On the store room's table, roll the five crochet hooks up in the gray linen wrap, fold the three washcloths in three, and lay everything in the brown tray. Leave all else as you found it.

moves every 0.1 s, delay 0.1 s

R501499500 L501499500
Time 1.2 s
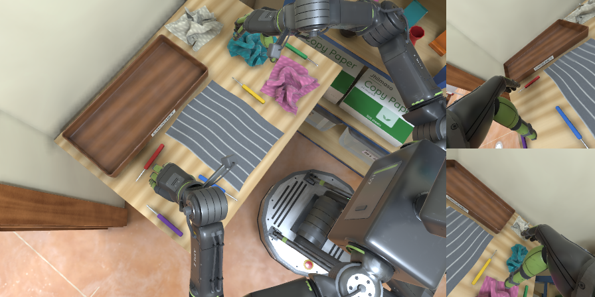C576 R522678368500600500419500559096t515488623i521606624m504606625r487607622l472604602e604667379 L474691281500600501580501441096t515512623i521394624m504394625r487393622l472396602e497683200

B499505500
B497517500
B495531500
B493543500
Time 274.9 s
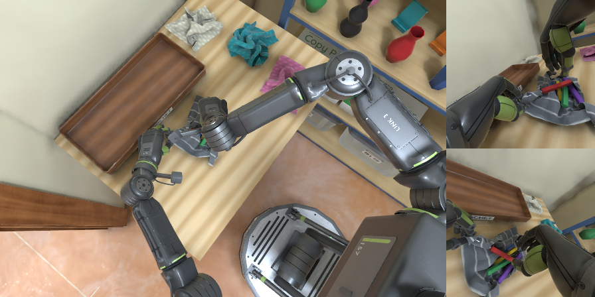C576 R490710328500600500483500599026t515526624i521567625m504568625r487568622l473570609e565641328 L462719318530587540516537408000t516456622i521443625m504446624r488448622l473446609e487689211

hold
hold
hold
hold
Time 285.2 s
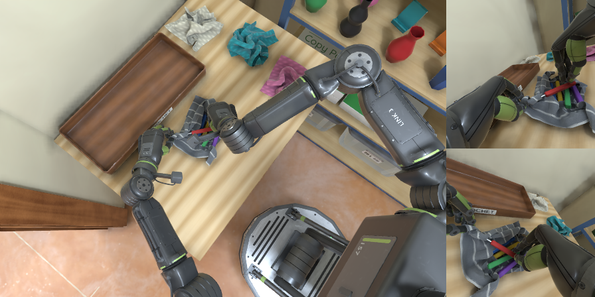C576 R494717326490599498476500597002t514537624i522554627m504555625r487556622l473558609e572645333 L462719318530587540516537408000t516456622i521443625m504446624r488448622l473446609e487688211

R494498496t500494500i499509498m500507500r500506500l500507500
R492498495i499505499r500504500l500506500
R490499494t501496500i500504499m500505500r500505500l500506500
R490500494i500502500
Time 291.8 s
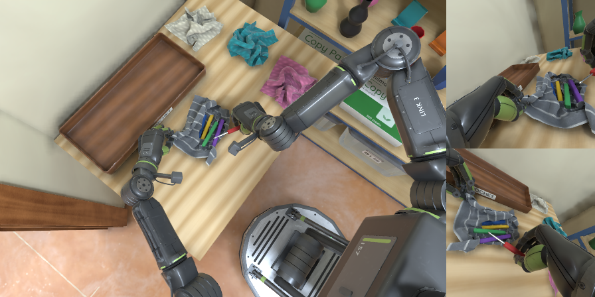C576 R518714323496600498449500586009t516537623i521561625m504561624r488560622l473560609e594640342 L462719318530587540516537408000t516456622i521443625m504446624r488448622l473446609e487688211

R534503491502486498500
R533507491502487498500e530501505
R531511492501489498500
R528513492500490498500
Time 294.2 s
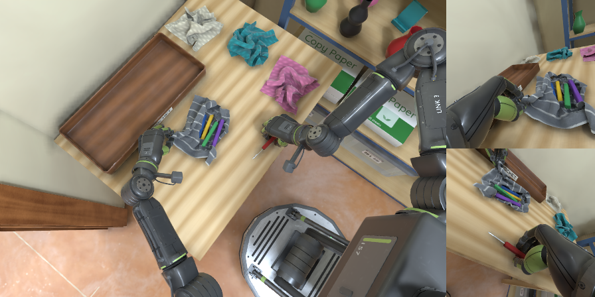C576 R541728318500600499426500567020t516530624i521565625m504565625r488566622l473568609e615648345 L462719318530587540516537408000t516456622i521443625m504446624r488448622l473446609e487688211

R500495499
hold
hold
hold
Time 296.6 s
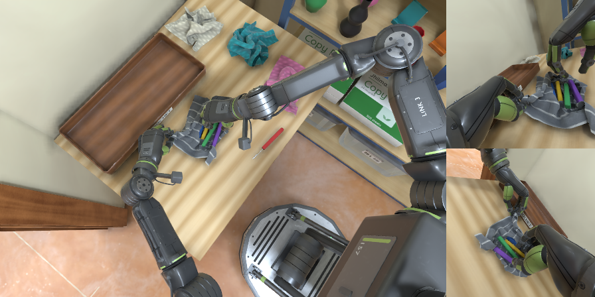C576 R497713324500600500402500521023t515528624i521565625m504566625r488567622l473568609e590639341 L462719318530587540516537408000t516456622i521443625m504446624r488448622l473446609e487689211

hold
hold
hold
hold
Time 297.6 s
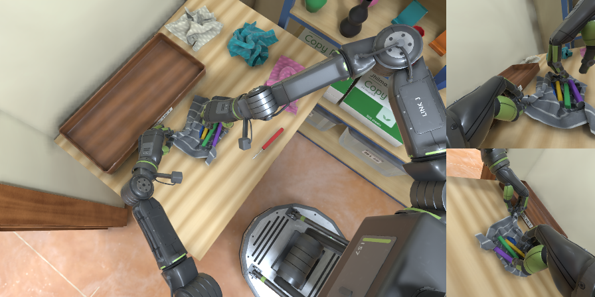C576 R497713324500600500402500521023t515528624i521565625m504566625r488567622l473568609e591639341 L462719318530587540516537408000t516456622i521443625m504446624r488448622l473446609e487689211

hold
hold
hold
hold
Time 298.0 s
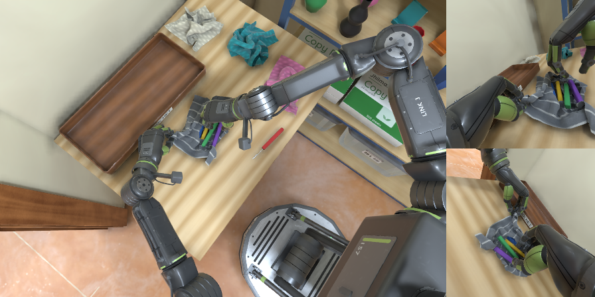C576 R497713324500600500402500521023t515528624i521565625m504566625r488567622l473568609e591639341 L462719318530587540516537408000t516456622i521443625m504446624r488448622l473446609e487689211

hold
hold
hold
hold
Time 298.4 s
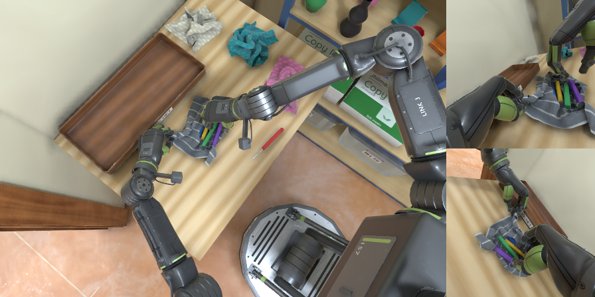C576 R497713324500600500402500521023t515528624i521565625m504566625r488567622l473568609e591639341 L462719318530587540516537408000t516456622i521443625m504446624r488448622l473446609e487689211

hold
hold
hold
hold
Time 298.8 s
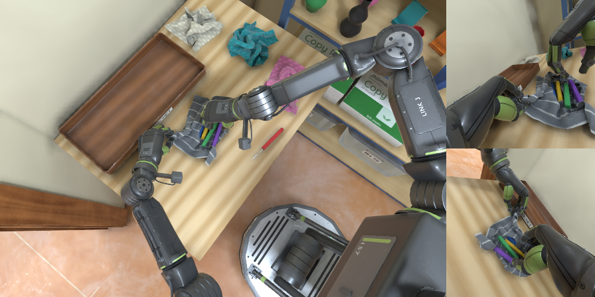C576 R497713324500600500402500521023t515528624i521565625m504566625r488567622l473568609e591639341 L462719318530587540516537408000t516456622i521443625m504446624r488448622l473446609e487689211

hold
hold
hold
hold
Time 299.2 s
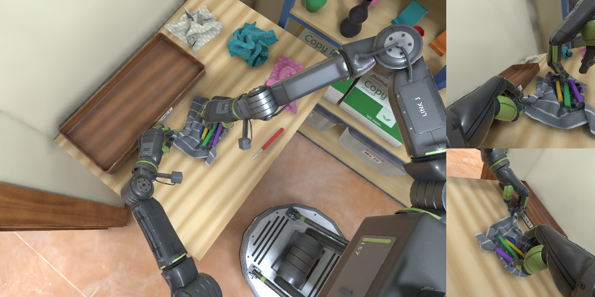C576 R497713324500600500402500521023t515528624i521565625m504566625r488567622l473568609e591639341 L462719318530587540516537408000t516456622i521443625m504446624r488448622l473446609e487689211

hold
hold
hold
hold
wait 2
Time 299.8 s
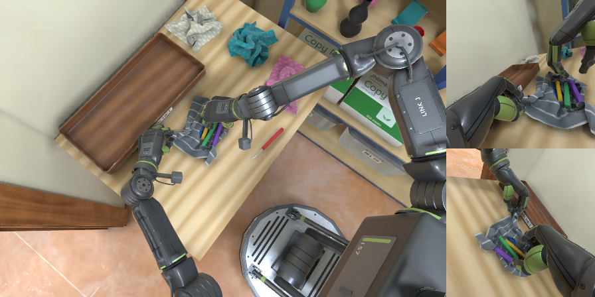C576 R497713324500600500402500521023t515528624i521565625m504566625r488567622l473568609e591639341 L462719318530587540516537408000t516456622i521443625m504446624r488448622l473446609e487689211

hold
hold
hold
R502498501 L502495498499499501500
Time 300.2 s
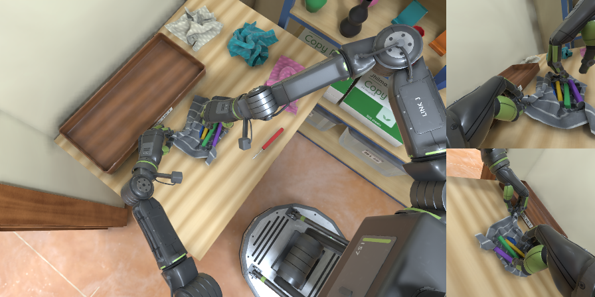C576 R497713324500600500402500521023t515528624i521565625m504566625r488567622l473568609e591639341 L462719318530587540516537408000t516456622i521443625m504446624r488448622l473446609e487689211

R504497503500501500500e502496500 L503492498497498501500
R506495505500502500500 L504489498495498502500
R507494506501502500500 L505487498495497502500
R508496507500503500500 L506487498495497502500
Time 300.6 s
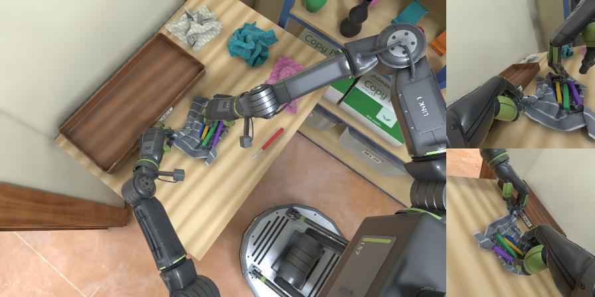C576 R498712326500600500403500523023t515528624i521565625m504566625r488567622l473568609e592637341 L463716317527589537517534407000t516456622i521443625m504446624r488448622l473446609e486687210

R508495508500503500500 L506485498494497502500
R509494508500504500500 L506484498494496503500
R510494509500504500500 L507483497494496503500
R511495509500504500500 L508482496494496503500
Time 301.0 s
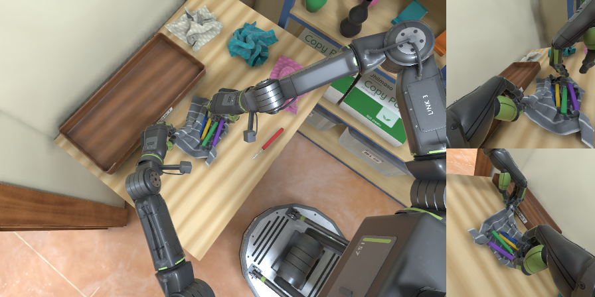C576 R502710330500600500404500528023t515528624i521565625m504566625r488567622l473568609e597637342 L465710317522593530521526406000t516456622i521443625m504446624r488448622l473446609e483683208

R512495510500504500500 L508482496494496503500
R513496510501505500500 L509482496494496503500
R513496510501505500500 L510482496494496502500
R513496510500505500500 L511482495495497502500
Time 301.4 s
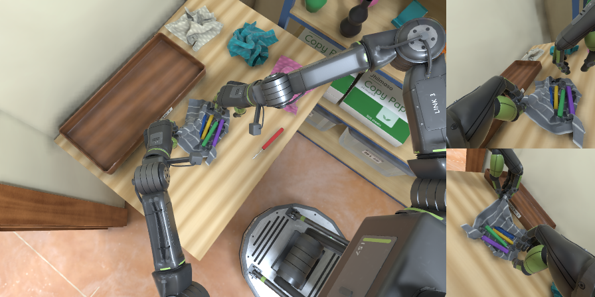C576 R507709334500600500406500534023t515528624i521565625m504566625r488567622l473568609e601636343 L468704315517596524526519405000t516456622i521443625m504446624r488448622l473446609e481679208

R513497510500506500500 L511482495495497502500
R513498510500506500500 L510481495495496503500
R513498510500506500500 L510482495495496503500
R513499510500506500500 L509482495496497502500
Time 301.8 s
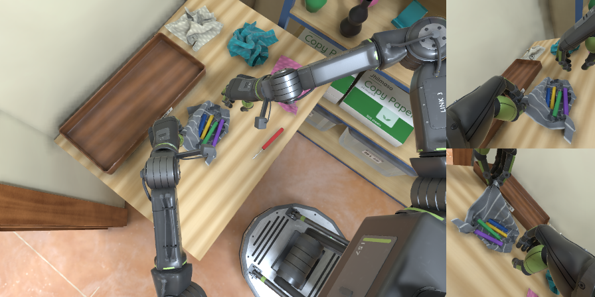C576 R513708340500600500409500542023t515528624i521565625m504566625r488567622l473568609e609637344 L473696313511598516531512406000t516456622i521443625m504446624r488448622l473446609e479673210

R513499508500505499500 L508482496496497501500
R513499507500506500500 L507482496497497502500
R512498507500506500500 L507483496497497502500e498485503
R512499507501505500500 L507484496497497501500e499486505
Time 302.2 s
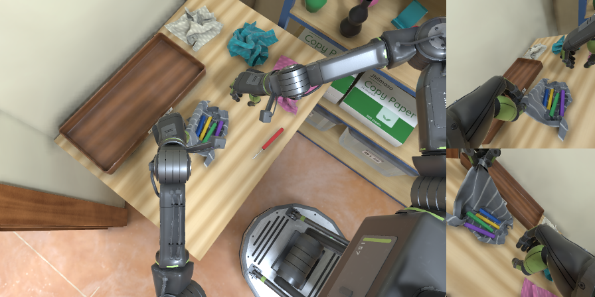C576 R518708344500600500413500549023t515528624i521565625m504566625r488567622l473568609e612638344 L475690312509599512535508407000t516456622i521443625m504446624r488448622l473446609e479670211

R511498505501505500500e506497499 L506484497498497501500
R510499505500505500500e505497499 L505486497498498501500
R509498505500504500500e507501500 L504487497498498501500
R508499503500503500500e505502500 L504489498
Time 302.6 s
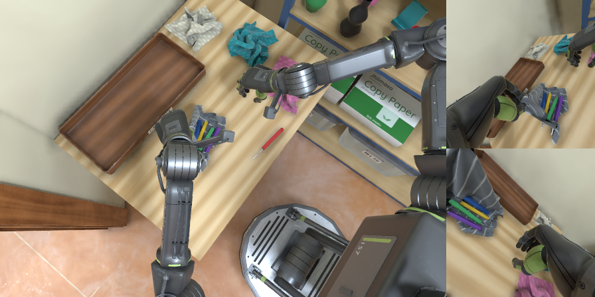C576 R522708347500600500417500556023t515528624i521565625m504566625r488567622l473568609e616637344 L478684311506599509538505408000t516456622i521443625m504446624r488448622l473446609e479665213

R507499502500503500500 L503491498499499501500
L502494498
hold
R500499499
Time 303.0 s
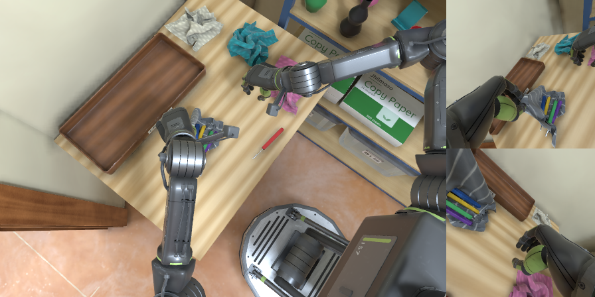C576 R525708348499600500419500559023t515528624i521565625m504566625r488567622l473568609e619638344 L479680311505600507540504408000t516456622i521443625m504446624r488448622l473446609e479662214

R500499499
hold
hold
hold
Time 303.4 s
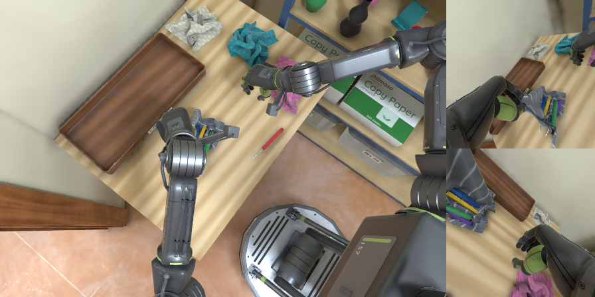C576 R525708348500600500419500559023t515528624i521565625m504566625r488567622l473568609e619638344 L479680311505600507540504408000t516456622i521443625m504446624r488448622l473446609e479662214

hold
hold
hold
hold
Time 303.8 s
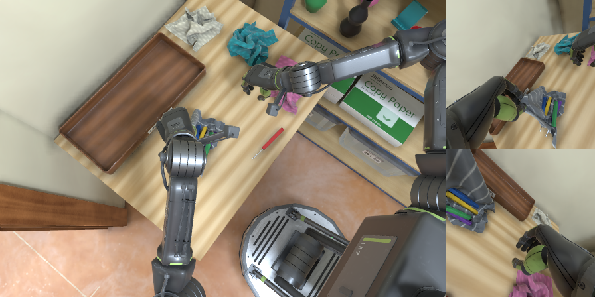C576 R525708348500600500419500559023t515528624i521565625m504566625r488567622l473568609e619638344 L479680311505600507540504408000t516456622i521443625m504446624r488448622l473446609e479662214

hold
hold
hold
hold
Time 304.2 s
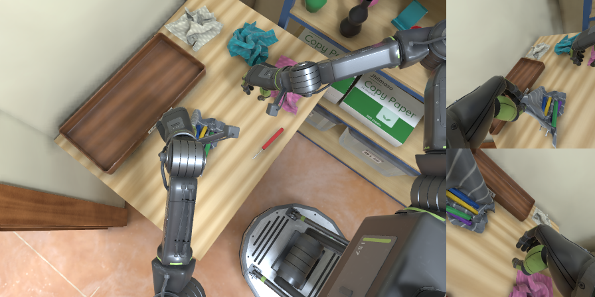C576 R525708348500600500419500559023t515528624i521565625m504566625r488567622l473568609e619638344 L479680311505600507540504408000t516456622i521443625m504446624r488448622l473446609e479662214

hold
hold
hold
hold
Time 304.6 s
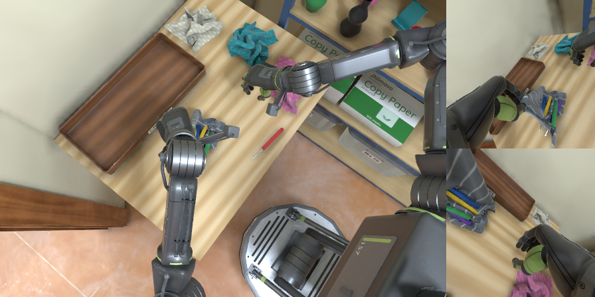C576 R525708348500600500419500559023t515528624i521565625m504566625r488567622l473568609e619638344 L479680311505600507540504408000t516456622i521443625m504446624r488448622l473446609e479662214

hold
hold
hold
hold
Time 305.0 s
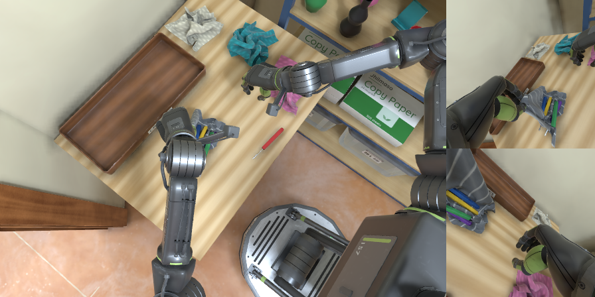C576 R525708348500600500419500559023t515528624i521565625m504566625r488567622l473568609e619638344 L479680311505600507540504408000t516456622i521443625m504446624r488448622l473446609e479662214

hold
hold
hold
hold
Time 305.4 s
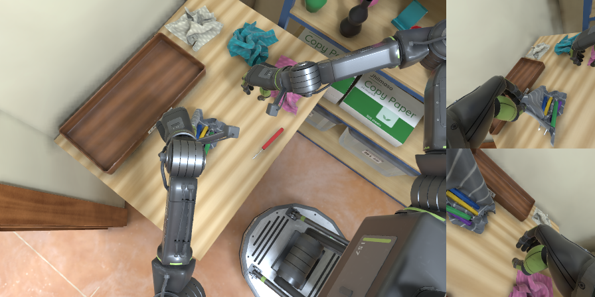C576 R525708348500600500419500559023t515528624i521565625m504566625r488567622l473568609e619638344 L479680311505600507540504408000t516456622i521443625m504446624r488448622l473446609e479662214

hold
hold
hold
hold
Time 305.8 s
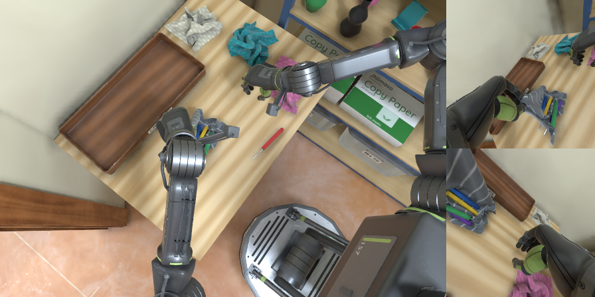C576 R525708348500600500419500559023t515528624i521565625m504566625r488567622l473568609e619638344 L479680311505600507540504408000t516456622i521443625m504446624r488448622l473446609e479662214

hold
hold
hold
hold
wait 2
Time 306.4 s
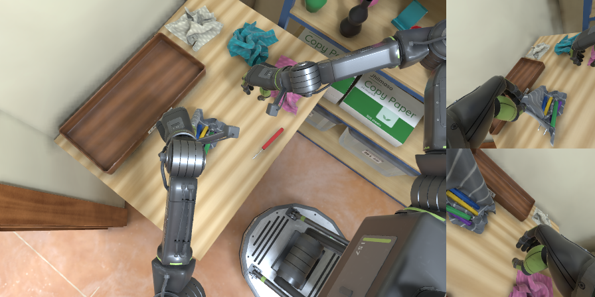C576 R525708348500600500419500559023t515528624i521565625m504566625r488567622l473568609e619638344 L479680311505600507540504408000t516456622i521443625m504446624r488448622l473446609e479662214

hold
hold
hold
hold
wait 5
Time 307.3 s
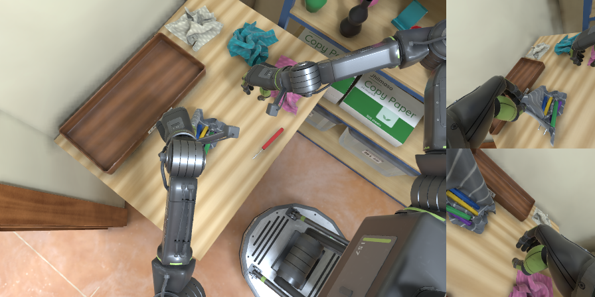C576 R525708348500600500419500559023t515528624i521565625m504566625r488567622l473568609e619638344 L479680311505600507540504408000t516456622i521443625m504446624r488448622l473446609e479662214

hold
hold
hold
hold
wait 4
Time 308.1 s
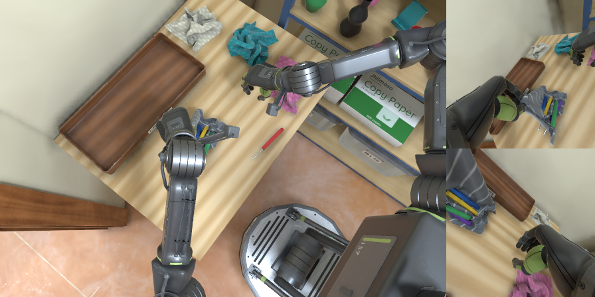C576 R525708348500600500419500559023t515528624i521565625m504566625r488567622l473568609e619638344 L479680311505600507540504408000t516456622i521443625m504446624r488448622l473446609e479662214

hold
hold
hold
hold
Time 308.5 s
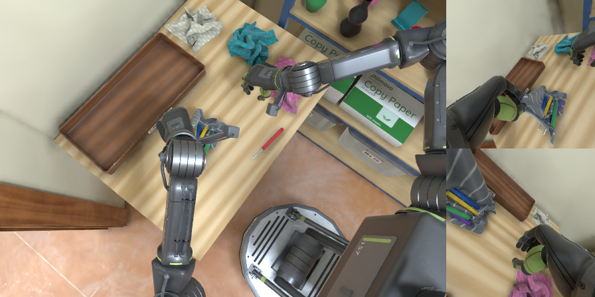C576 R525708348500600500419500559023t515528624i521565625m504566625r488567622l473568609e619638344 L479680311505600507540504408000t516456622i521443625m504446624r488448622l473446609e479662214

hold
hold
hold
L500496498
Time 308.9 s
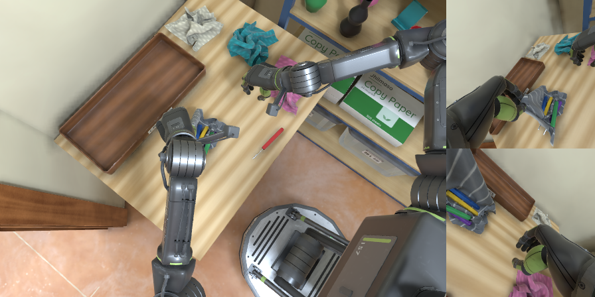C576 R525708348500600500419500559023t515528624i521565625m504566625r488567622l473568609e619638344 L479680311505600507540504408000t516456622i521443625m504446624r488448622l473446609e479662214

L500494498500499500500
L501492498
L502491498
L502489498
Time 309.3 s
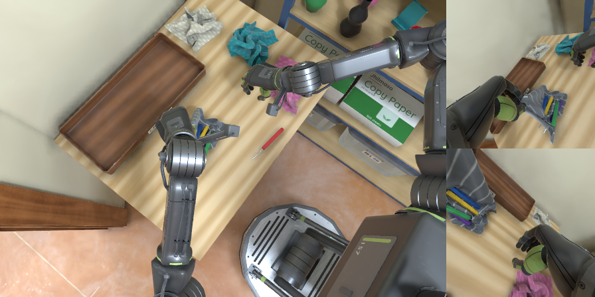C576 R525708348500600500419500559023t515528624i521565625m504566625r488567622l473568609e619638344 L479678311505600507541504409000t516456622i521443625m504446624r488448622l473446609e479661214

L502489498499499501500
L502488498
L502488498
L501487497
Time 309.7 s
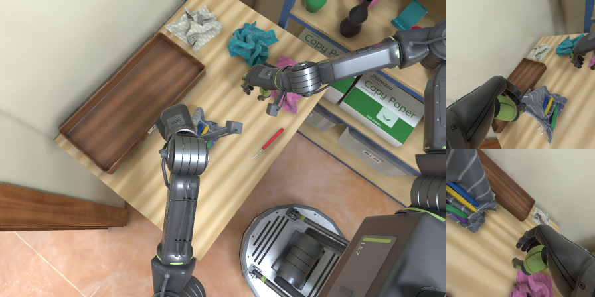C576 R525708348500600500419500559023t515528624i521565625m504566625r488567622l473568609e619638344 L480674310504600506541504409000t516456622i521443625m504446624r488448622l473446609e479658215

L501487497
L501487497499499500500
L502487498
L502488498
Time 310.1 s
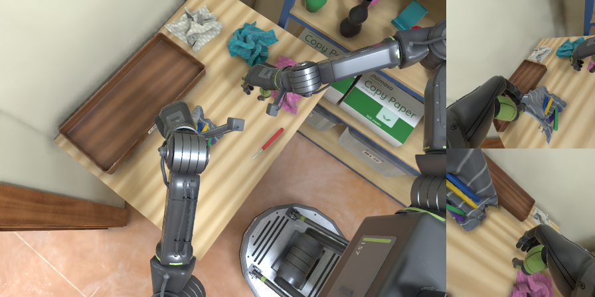C576 R525708348500600500419500559023t515528624i521565625m504566625r488567622l473568609e619638344 L480670310504600505542503409000t516456622i521443625m504446624r488448622l473446609e479655216

L502488498500499501500
L501489497
L501490497
L501492498
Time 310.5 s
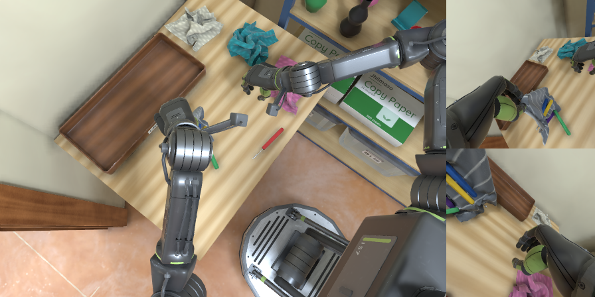C576 R525708348500600500419500559023t515528624i521565625m504566625r488567622l473568609e619638344 L481665309503600505543503410000t516456622i521443625m504446624r488448622l473446609e480652217

L501493499
hold
L501497498
hold
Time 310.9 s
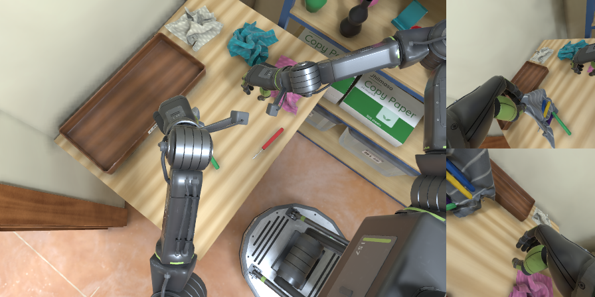C576 R525708348500600500419500559023t515528624i521565625m504566625r488567622l473568609e619638344 L481663310503600505543503410000t516456622i521443625m504446624r488448622l473446609e480651218

hold
L500499498
hold
hold
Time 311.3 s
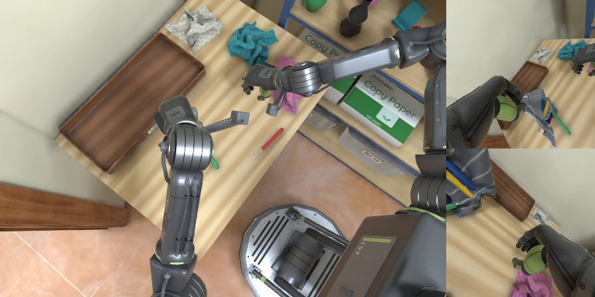C576 R525708348500600500419500559023t515528624i521565625m504566625r488567622l473568609e619638344 L481663309503600505543503410000t516456622i521443625m504446624r488448622l473446609e480651218

hold
hold
hold
hold
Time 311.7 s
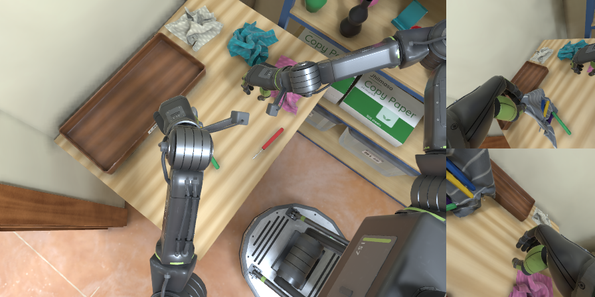C576 R525708348500600500419500559023t515528624i521565625m504566625r488567622l473568609e619638344 L481663309503600505543503410000t516456622i521443625m504446624r488448622l473446609e480651218

hold
hold
hold
hold
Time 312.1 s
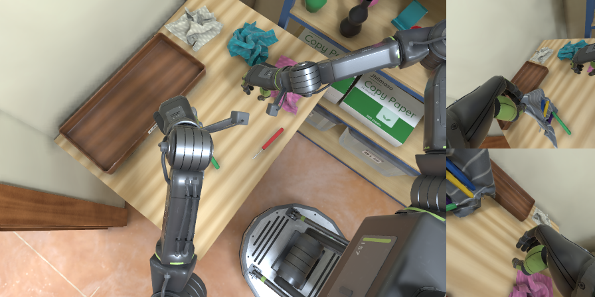C576 R525708348500600500419500559023t515528624i521565625m504566625r488567622l473568609e619638344 L481663309503600505543503410000t516456622i521443625m504446624r488448622l473446609e480651217

hold
hold
hold
hold
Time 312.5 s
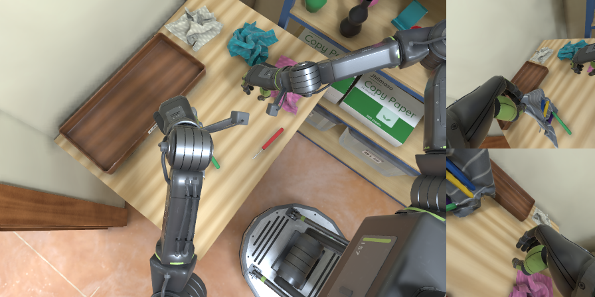C576 R525708348500600500419500559023t515528624i521565625m504566625r488567622l473568609e619638344 L481663309503600505543503410000t516456622i521443625m504446624r488448622l473446609e480651217

hold
hold
hold
hold
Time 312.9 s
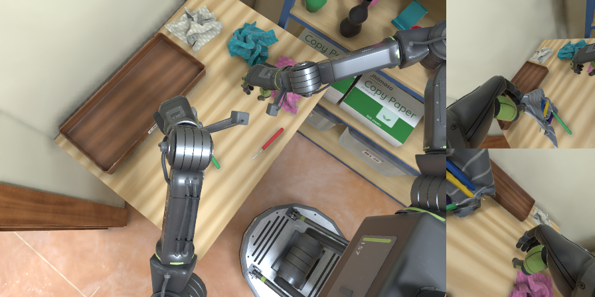C576 R525708348500600500419500559023t515528624i521565625m504566625r488567622l473568609e619638344 L481663309503600505543503410000t516456622i521443625m504446624r488448622l473446609e480651218

hold
hold
hold
hold
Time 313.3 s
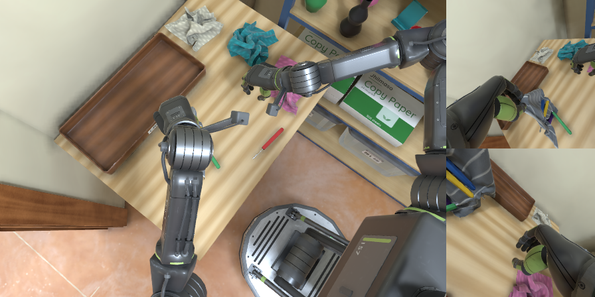C576 R525708348500600500419500559023t515528624i521565625m504566625r488567622l473568609e619638344 L481663309503600505543503410000t516456622i521443625m504446624r488448622l473446609e480651218

hold
hold
hold
hold
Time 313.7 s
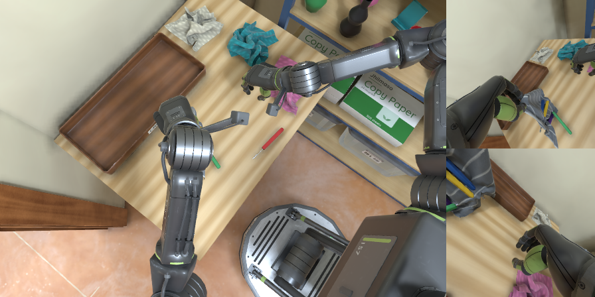C576 R525708348500600500419500559023t515528624i521565625m504566625r488567622l473568609e619638344 L481663309503600505543503410000t516456622i521443625m504446624r488448622l473446609e480651218

hold
hold
hold
hold
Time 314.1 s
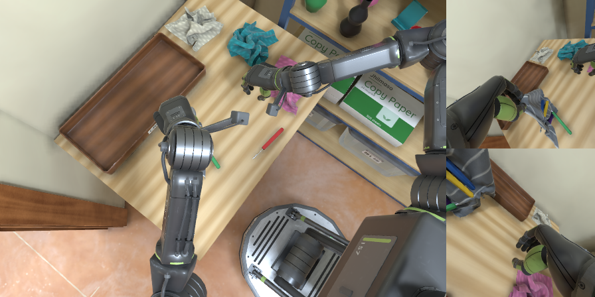C576 R525708348500600500419500559023t515528624i521565625m504566625r488567622l473568609e619638344 L481663309503600505543503410000t516456622i521443625m504446624r488448622l473446609e480651218

hold
hold
hold
hold
